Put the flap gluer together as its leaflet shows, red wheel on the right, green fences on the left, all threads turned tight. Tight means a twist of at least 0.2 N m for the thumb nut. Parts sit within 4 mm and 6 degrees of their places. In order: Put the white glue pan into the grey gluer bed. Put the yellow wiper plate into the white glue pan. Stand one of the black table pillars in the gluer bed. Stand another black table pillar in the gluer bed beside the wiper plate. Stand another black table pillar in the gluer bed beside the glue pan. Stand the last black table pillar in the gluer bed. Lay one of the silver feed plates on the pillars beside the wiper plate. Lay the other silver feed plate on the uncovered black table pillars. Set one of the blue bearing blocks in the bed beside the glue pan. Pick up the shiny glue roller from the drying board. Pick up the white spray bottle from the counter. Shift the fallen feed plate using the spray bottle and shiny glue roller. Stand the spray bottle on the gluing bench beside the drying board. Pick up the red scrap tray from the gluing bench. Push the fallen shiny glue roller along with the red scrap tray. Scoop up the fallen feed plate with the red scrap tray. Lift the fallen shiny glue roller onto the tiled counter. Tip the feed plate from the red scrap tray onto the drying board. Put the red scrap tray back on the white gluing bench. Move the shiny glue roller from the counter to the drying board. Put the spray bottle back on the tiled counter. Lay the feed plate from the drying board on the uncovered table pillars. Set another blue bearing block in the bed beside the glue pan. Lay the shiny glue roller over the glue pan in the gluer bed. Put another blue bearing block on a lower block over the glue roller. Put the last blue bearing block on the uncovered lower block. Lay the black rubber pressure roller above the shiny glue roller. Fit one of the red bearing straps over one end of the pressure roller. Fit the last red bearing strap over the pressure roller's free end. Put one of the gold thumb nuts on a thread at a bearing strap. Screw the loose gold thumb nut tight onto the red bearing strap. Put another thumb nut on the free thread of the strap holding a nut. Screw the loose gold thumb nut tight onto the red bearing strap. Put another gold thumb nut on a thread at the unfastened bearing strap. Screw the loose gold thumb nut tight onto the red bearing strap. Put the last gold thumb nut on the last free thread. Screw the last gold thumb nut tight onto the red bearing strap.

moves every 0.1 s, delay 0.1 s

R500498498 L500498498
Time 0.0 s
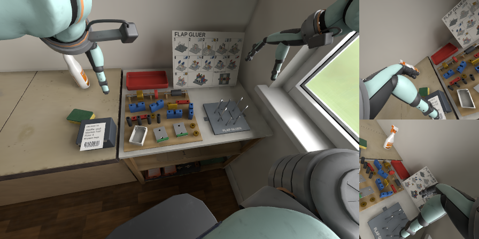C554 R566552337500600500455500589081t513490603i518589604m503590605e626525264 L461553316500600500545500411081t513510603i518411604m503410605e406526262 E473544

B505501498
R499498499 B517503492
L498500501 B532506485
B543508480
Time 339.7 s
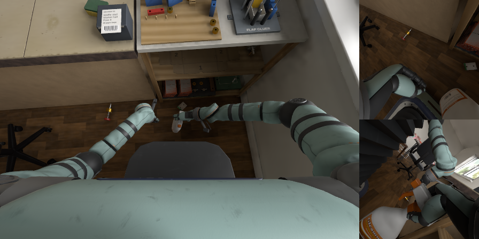C577 R502679292470595509405469501025t516519604i517555605m504557604e589595275 L468696294559581495581441492000t512462604i519456605m503457605e425615237 E500562

hold
R501494499 L499496500500501501500t500499500i500501500m500500499
R503491501500501500500 L498493502500504502500t500506501i501495501m500494501
R505487503 L496488504501507502500t500516501i500487501m500485501
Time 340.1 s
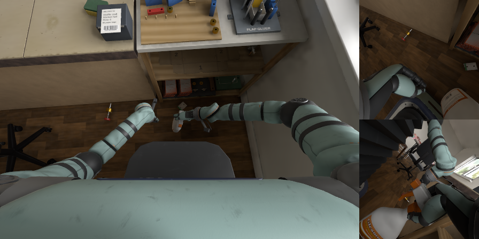C577 R502679292469595509405469502025t515519604i518555605m504557605e589595275 L468695294558582494581442491000t512463604i519456606m503457605e425615237 E500562

R508483505500502499500 L494484507501511504500t500520500i500484500m500483501
R511480506500503499500t500534485 L492480509501514506500i499487500m500488500
R514476508500503499500 L490475510502518507500m500494499
R516472509500503498500 L489471512503521507500
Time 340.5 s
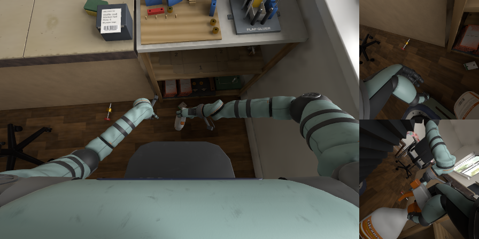C577 R506672295471595510405471505025t514519604i518555605m504557605e594590277 L465688297550586486582448475028t512481604i519440606m503441606e422614239 E500562

R517471509500503498500 L488469513503522507500t501500501i499500500
R517471510500503498500 L487469513504522508500i499500499e482490514
R516471510499504499500 L487470512505522508500e480489514
R516471509499504499500 L488469512505522507500
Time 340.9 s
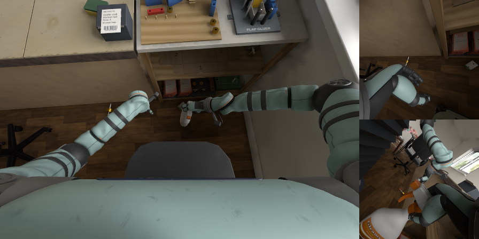C577 R514661299475596511404474510025t512519604i518555605m504558605e601580281 L458676303532592477574460445030t512482605i518439605m503439605e414611243 E500562

R515470509500504499500 L489468511505521506500
R515469509500504499500 L489468510505520505500
R515469508500503499500 L489468509506519504500
R514469507500503499500 L490466508506517503500e479484509
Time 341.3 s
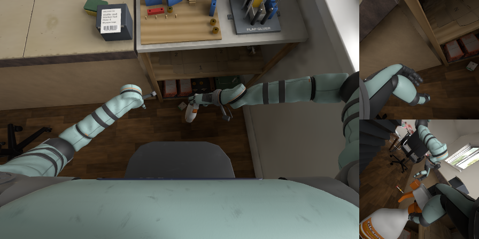C577 R521649303478597511404476517025t512519604i518555605m504558605e608568282 L453662308516596476555471422030t513482605i517439605m503439605e406606247 E500562

R513468506500504499500 L492465507505515503500e480483509
R512468506500504499500 L493466505505513503500
R512468506500504500500 L493466504505512502500
R512467505500504500500 L494465503504511501500
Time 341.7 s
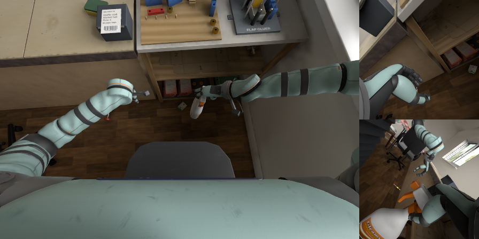C577 R527637307480597512405478522025t512519604i518555605m504558605e613556283 L449648311507598482537481409030t513482605i517439605m503439605e397599250 E500562

R512467504500504500500 L494464503504511501500
R511467504500504500500 L494464504504511501500
R511467505500504500500 L494465503504511501500e485480508
R511468505500504500500 L494465503505510501500e484479507
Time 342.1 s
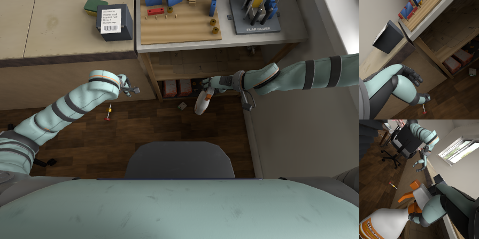C577 R532624309481597513407478529025t512519604i518555605m504558605e618544280 L446632313503599487520487403030t513482605i517439605m503439605e390592251 E500562

R511468505500504500500t504534485 L494465503505510501500
R511468504500504499500 L494465503504511501500
R511469504500504499500 L494466503504511500500
R510471504500504500500 L495469502504509500500
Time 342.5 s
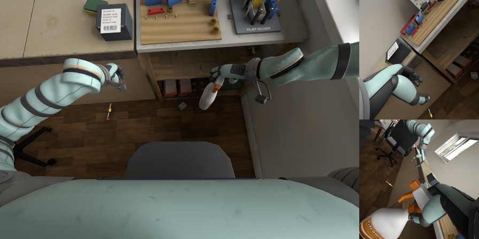C577 R537611312482597514409478535025t512519604i518555605m504558605e620530276 L444617315500600494504494400030t513482605i517439605m503439605e382582253 E500562

R508475503500503500500 L495473502504508500500
R507480502500502500500 L496478502503507500500
R505484502 L497484501502504500500
R503489501500501500500 L499490500501502499500
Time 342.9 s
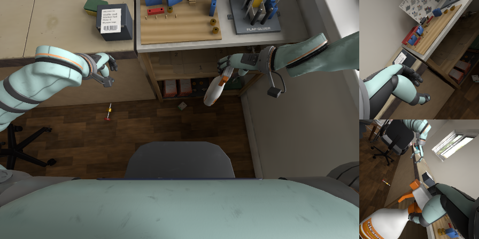C577 R541602314483597515410478538025t512519604i518555605m504558605e621520272 L442607316499600500492500400030t513482605i517439605m503439605e377574254 E500562

L499495499
hold
R500496498
hold
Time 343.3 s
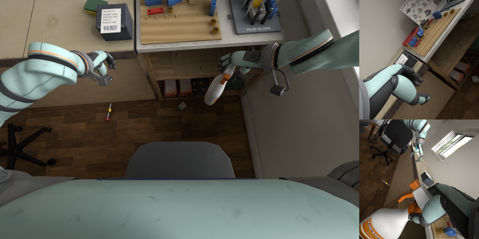C577 R541601314483597515411478539025t512519604i518555605m504558605e620517272 L441605317500600500491500400030t513482605i517439605m503439605e376572253 E500562

hold
hold
Rt505534485
hold
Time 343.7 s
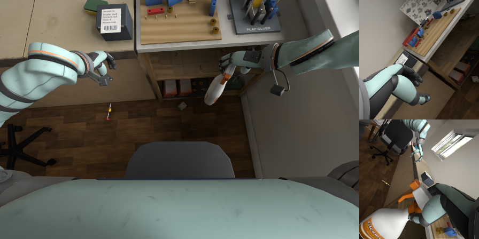C577 R542601314483597515411478539025t512519604i518555605m504558605e621517272 L441605317500600500491500400030t513482605i517439605m503439605e376572253 E500562

hold
R499495499 L499497498
R499491499501500499500e497492501 L499493498e500493500
R500485498e497487499 L500487499501500500500e501486500
